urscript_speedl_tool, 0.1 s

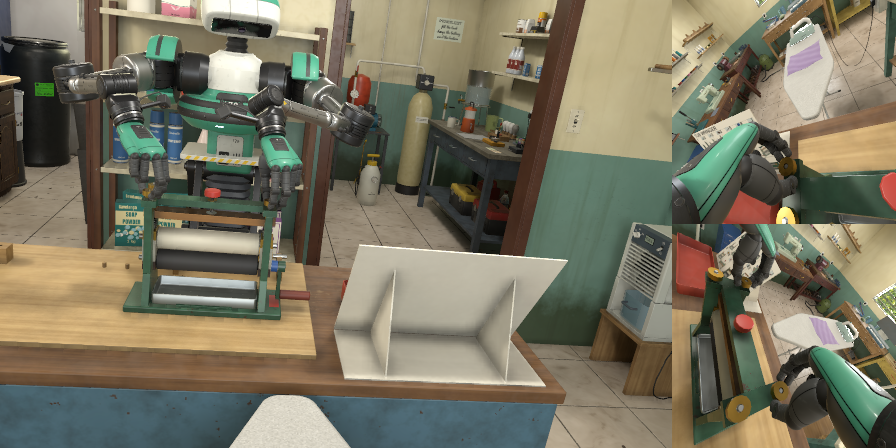R -346 349 1148, -2 100 -2, 77 0 -63, 28, tips 15 25 124, 23 67 125, 7 69 125, -10 40 66, -21 39 60. L -97 350 1179, -1 100 -1, -51 0 86, 28, tips 15 -25 124, 24 -67 125, 6 -68 125, -10 -40 66, -22 -39 60. Base. Camera 630, 4 31 95, 99 -12 0

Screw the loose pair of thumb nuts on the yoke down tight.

speedl(in_tool([-0.002, -0.002, 0.003, 0.00, -0.01, -1.32]), a=5) # right
rq_move(197) # right
set_thumb([0.000, 0.000, 0.000]) # right
set_index([0.000, 0.000, 0.000]) # right
set_middle([0.000, -0.012, 0.000]) # right
set_ring([0.000, 0.000, 0.000]) # right
set_little([0.000, 0.000, 0.000]) # right
speedl(in_tool([0.000, 0.000, 0.000, 0.01, -0.02, -1.35]), a=5) # left
rq_move(198) # left
set_thumb([0.000, 0.000, 0.000]) # left
set_index([0.000, 0.000, 0.000]) # left
set_middle([0.000, 0.000, 0.000]) # left
set_ring([0.000, 0.000, 0.000]) # left
set_little([0.000, 0.000, 0.000]) # left
set_base([0.000, 0.000, 0.00])
